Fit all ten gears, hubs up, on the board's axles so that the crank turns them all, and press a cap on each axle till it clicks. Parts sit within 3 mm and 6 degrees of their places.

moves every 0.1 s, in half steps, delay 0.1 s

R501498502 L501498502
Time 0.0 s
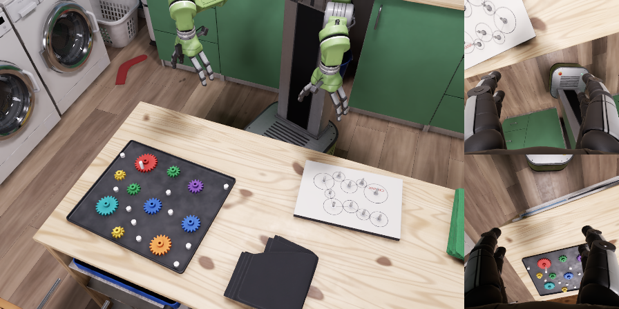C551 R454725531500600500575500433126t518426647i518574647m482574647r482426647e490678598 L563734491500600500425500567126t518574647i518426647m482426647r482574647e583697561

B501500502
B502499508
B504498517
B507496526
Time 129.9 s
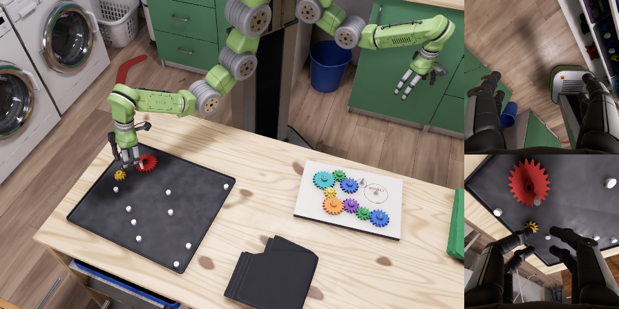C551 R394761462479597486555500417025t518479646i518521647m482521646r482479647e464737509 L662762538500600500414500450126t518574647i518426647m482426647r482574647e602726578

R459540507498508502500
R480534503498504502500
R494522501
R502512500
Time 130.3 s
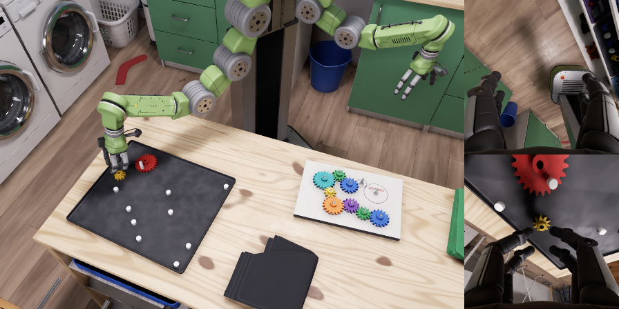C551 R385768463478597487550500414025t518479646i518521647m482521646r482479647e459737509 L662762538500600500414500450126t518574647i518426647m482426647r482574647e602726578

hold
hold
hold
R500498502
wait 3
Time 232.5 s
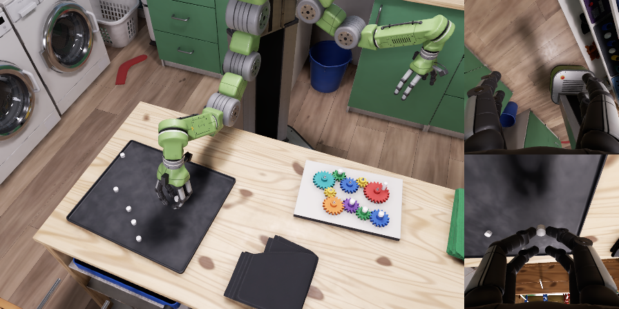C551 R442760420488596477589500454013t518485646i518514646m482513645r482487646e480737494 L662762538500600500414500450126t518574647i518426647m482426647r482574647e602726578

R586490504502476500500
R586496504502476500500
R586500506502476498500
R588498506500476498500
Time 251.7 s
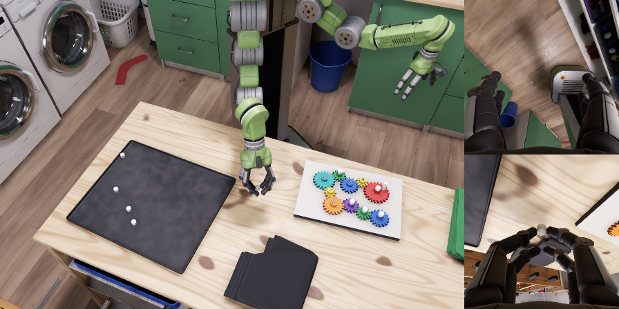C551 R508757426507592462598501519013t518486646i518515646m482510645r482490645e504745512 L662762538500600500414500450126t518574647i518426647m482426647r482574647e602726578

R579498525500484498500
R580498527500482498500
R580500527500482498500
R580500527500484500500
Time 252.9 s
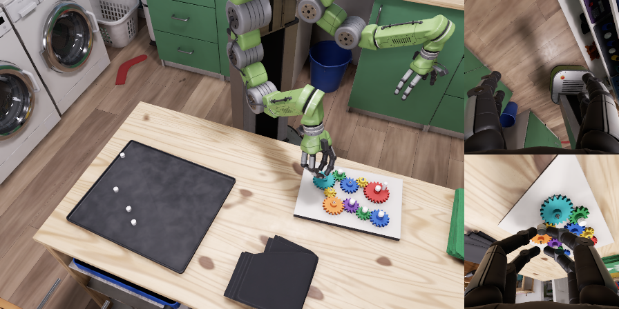C551 R558759442520592466586500551013t518486646i518515646m482510645r482490645e515747517 L662762538500600500414500450126t518574647i518426647m482426647r482574647e602726578

R526526510500494498500
R509520507
R500510502
hold
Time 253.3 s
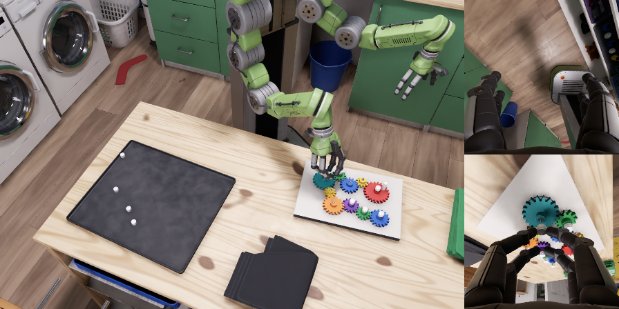C551 R565765444521592467583500555013t518486646i518515646m482510645r482490645e516749518 L662762538500600500414500450126t518574647i518426647m482426647r482574647e602726578

hold
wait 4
R496500501
hold
hold
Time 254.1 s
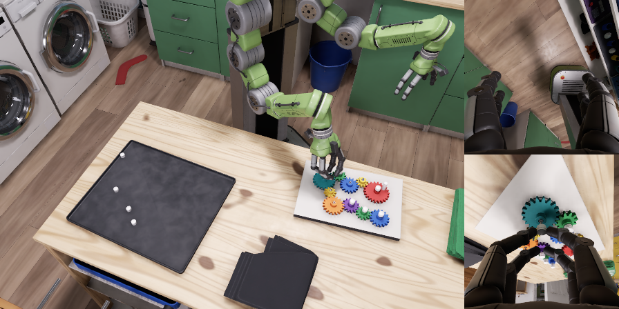C551 R565765444522592467583500555013t518486646i518515646m482510645r482490645e516749518 L662762538500600500414500450126t518574647i518426647m482426647r482574647e602726578

hold
R498504500
R498510498
R498514500
R498514500
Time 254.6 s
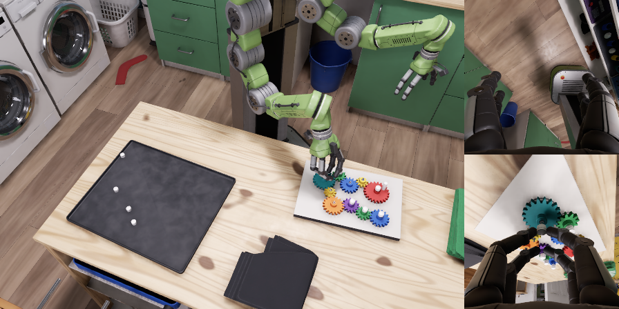C551 R565766443522592467583500555013t518486646i518515646m482510645r482490645e516749519 L662762538500600500414500450126t518574647i518426647m482426647r482574647e602726578

R498512502
R498508502
hold
hold
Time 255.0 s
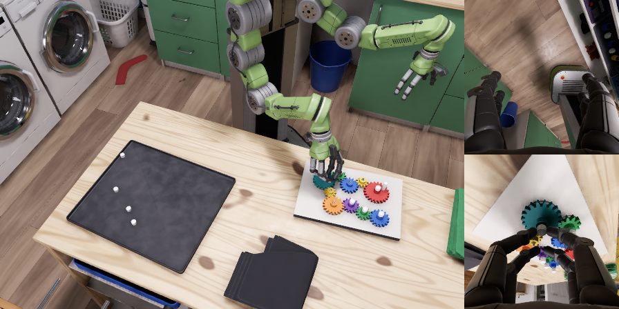C551 R565769443522592467583500555013t518486646i518515646m482510645r482490645e515750520 L662762538500600500414500450126t518574647i518426647m482426647r482574647e602726578

hold
Rt500501500i500498500
Rt500499500i500499500
Ri500501500m500501500r500499500
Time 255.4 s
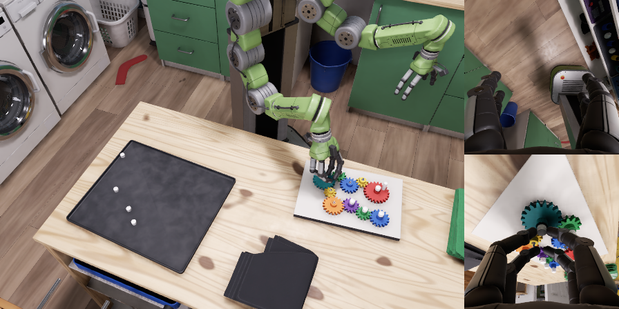C551 R565769443522592467583500555013t518486646i518515646m482510645r482490645e515750520 L662762538500600500414500450126t518574647i518426647m482426647r482574647e602726578

Rt500498500i500502500m500502500r500498500
Rt500498500i500503500m500503500r500497500
Rt500497500i500503500m500504500r500496500
Ri500501500m500505501r500495501
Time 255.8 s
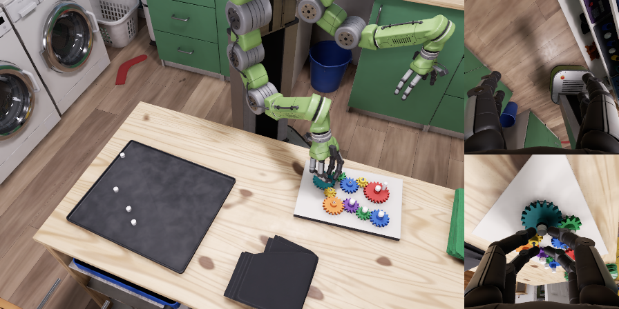C551 R565769443521592467583500555017t518484646i518517647m482512645r482488645e515750520 L662762538500600500414500450126t518574647i518426647m482426647r482574647e602726578

Rt500498500m500505501r500495501
R498494500
R498486500m500502501
R498482502t500502500i500499500m500500501r500500501
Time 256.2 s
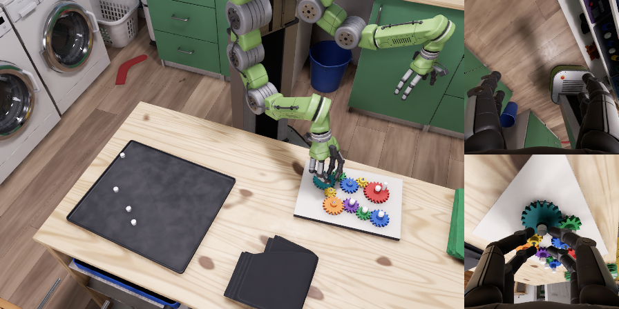C551 R565769443522592467583500555021t518481646i518519647m482517646r482483646e515750520 L662762538500600500414500450126t518574647i518426647m482426647r482574647e602726578

R500484502t500504499i500493498m500494499r500506499
R500488502t500501500i500498500m500498500r500501500
Rt500504500i500496500m500495500r500504500
Ri500497501r500503501
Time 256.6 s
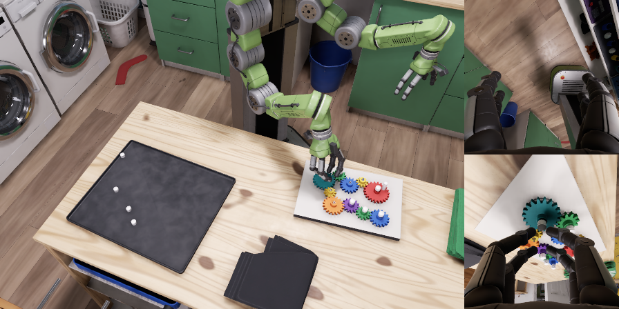C551 R565766443522592467583500555015t518484646i518515646m482515646r482486646e516749519 L662762538500600500414500450126t518574647i518426647m482426647r482574647e602726578

R498502500t500504500i500496500m500496500
R498508500t500504500i500495500m500495500r500505500
R498512500t500504501i500495500m500495500r500505500
R498512502t500504501i500495500m500495500r500505500
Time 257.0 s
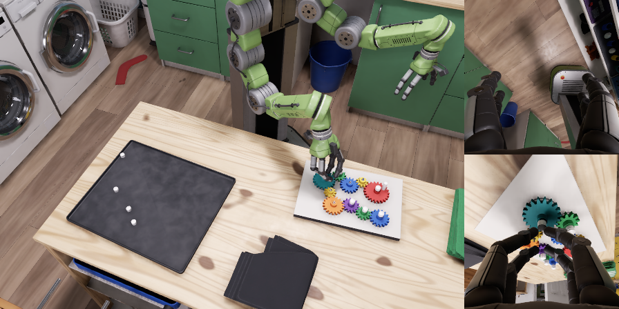C551 R565767443522592467583500555007t518489646i518511646m482511646r482489647e516749519 L662762538500600500414500450126t518574647i518426647m482426647r482574647e602726578

R498514500t501500500i500501500m500495500r500505500
R498516500t501505497i500491496m500493496r500508496
Rt500506497m500493496
hold
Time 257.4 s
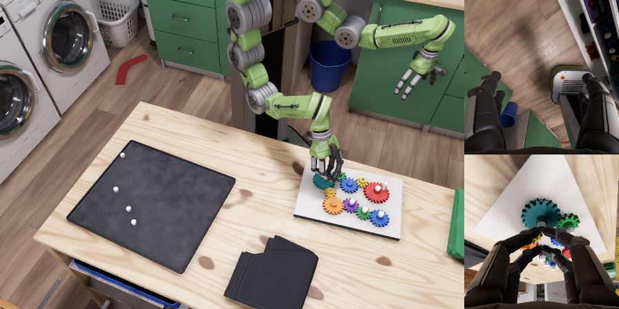C551 R565768444522592467583500555003t518490646i518510646m482506647r482493647e516750519 L662762538500600500414500450126t518574647i518426647m482426647r482574647e602726578

Rt500505498
hold
R496504501t500503499i500496499m500497499r500503499
R496492501t500500501i500499500m500500501r500501500
R496480501t500499500i500501500m500501500r500499500
R494468499t500498500i500502500m500501500r500498500
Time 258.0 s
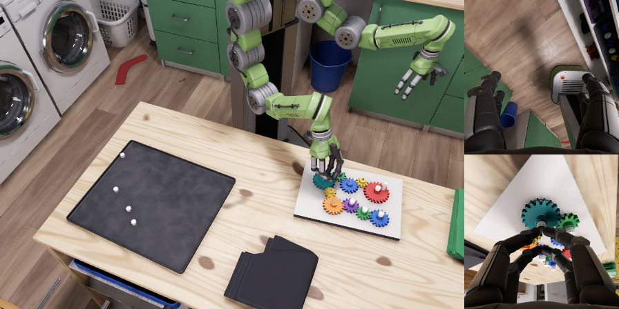C551 R565767444521592468583500555003t518491647i518510646m482507647r482493646e516750519 L662762538500600500414500450126t518574647i518426647m482426647r482574647e602726578

R477462498500504500500t500496500i500504500m500505500r500495500
R448460492500512500500t500491500i500509500m500511500r500490500
R421468487502518502500i500507500r500490500
R400480482502524502500m500507500
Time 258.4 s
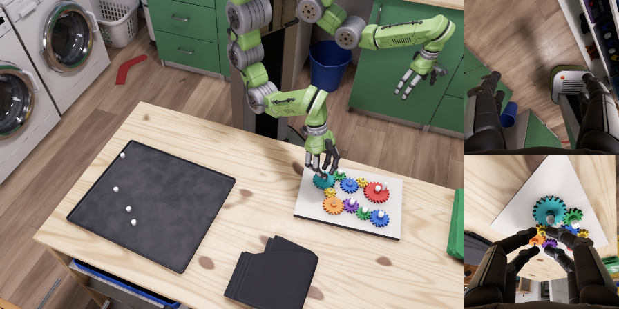C551 R558759442520592466586500551016t518484646i518516646m482514646r482486646e516747517 L662762538500600500414500450126t518574647i518426647m482426647r482574647e602726578

R389492480502526502500
R387498478502526502500
R387500480502526502500
R387500480505528503500
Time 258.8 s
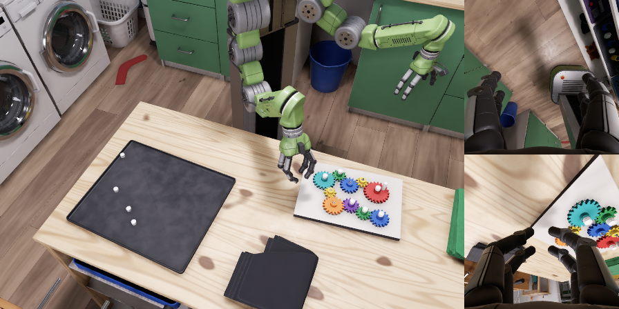C551 R536758438513593465594499535022t518481646i518519646m482518646r482481646e510747518 L662762538500600500414500450126t518574647i518426647m482426647r482574647e602726578

R387500480503528504500
R387500480502526502500
R387500480502526502500
R387498480502528502500
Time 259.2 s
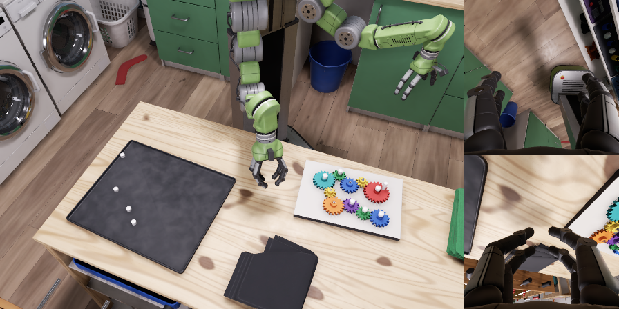C551 R513758434507594466599499517022t518481646i518519646m482519646r482481646e506746517 L662762538500600500414500450126t518574647i518426647m482426647r482574647e602726578

R387498480502528502500
R387500480502526502500
R388500482502526502500
R388498482502528502500
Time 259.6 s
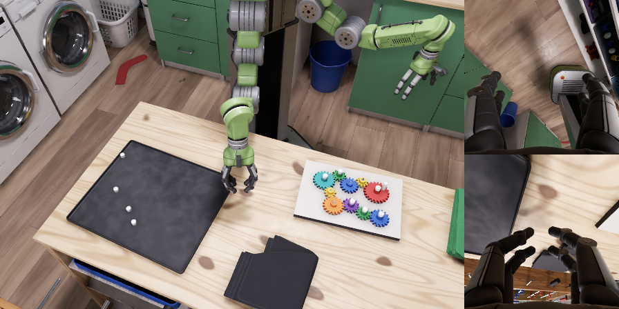C551 R489758429500594467600499498022t518481646i518519646m482519646r482481646e500744512 L662762538500600500414500450126t518574647i518426647m482426647r482574647e602726578

R388498482502528502500
R387498480502526502500
R388498482502526502500
R388498482502526502500
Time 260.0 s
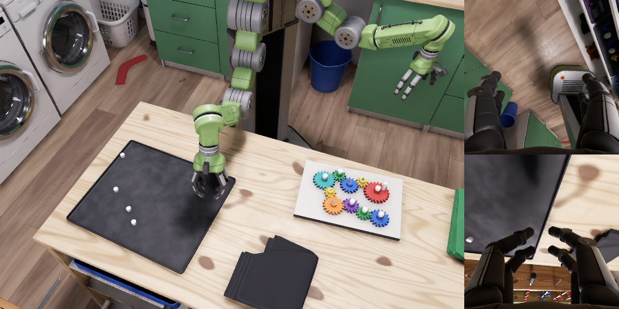C551 R466758425494595470598499479022t518481646i518519646m482519646r482481646e493742505 L662762538500600500414500450126t518574647i518426647m482426647r482574647e602726578

R388498482502528502500
R390498482502528502500
R390498482502526502500
R390498482502526500500
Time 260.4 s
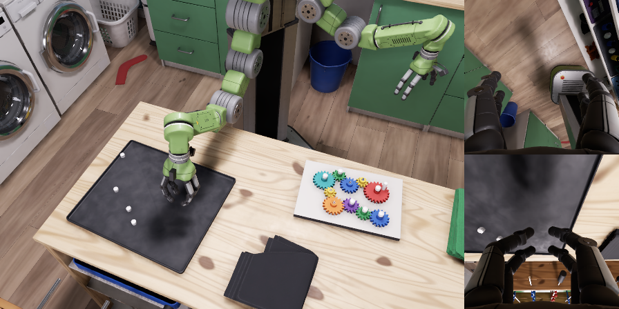C551 R442759421489596474592500461022t518481646i518519646m482519646r482481646e483737497 L662762538500600500414500450126t518574647i518426647m482426647r482574647e602726578

R390498484500526500500
R390502484500526502500
R394514485500526502500
R402528486500524500500
